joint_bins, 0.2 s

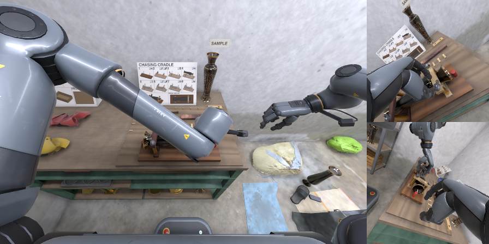R joints 68 107 -75 104 157 -67 -85, 463 -352 222, 5 24 -97, 17 95 24, 20, tips 17 21 124, 26 72 125, 6 44 75, -13 41 66. L joints 113 35 -103 129 63 -74 125, 432 -89 187, -1 0 -100, -100 -1 1, 13, tips 17 -26 123, 25 -67 125, 6 -44 75, -13 -40 67. Torso joints 629. Base. Head 0 47. Camera 130 0 604, 68 0 -73, 0 -100 0

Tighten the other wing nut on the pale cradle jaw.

128 128 128 128 128 128 128 53 128 128 128 128 128 128 128 128 128 128 128 128 128 128 128 128 128 128 128 35 128 128 128 128 128 128 128 128 128 128 128 128 128 128 128 128 128 128
